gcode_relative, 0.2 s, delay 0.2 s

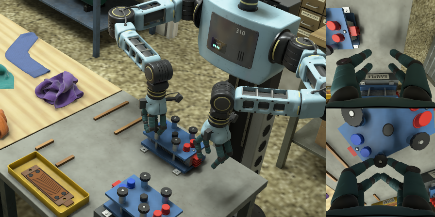R 450 -28 110, 1 0 -100, 46 89 0, 22, tips 19 -19 130, 19 19 131, -19 6 126, -19 -6 126. L 447 212 143, 0 0 -100, 4 100 0, 38, tips 19 27 131, 19 -27 131, -19 -27 131, -19 27 131. Base. Camera 1441 819 1125, -63 -52 -58, -68 73 9

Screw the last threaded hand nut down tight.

T1 G91 G1 X-3.2 Y-3.4 Z-0.2 A0.0 B0.0 C-13.6 S6.1
T1 M100 (thumb) 0.0 -3.9 3.5
T1 M100 (index) 0.0 5.2 6.4
T1 M100 (middle) 0.0 5.8 6.0
T1 M100 (ring) 0.0 -6.3 5.9
T2 G91 G1 X0.0 Y0.0 Z0.0 A0.0 B0.0 C0.0 S37.6
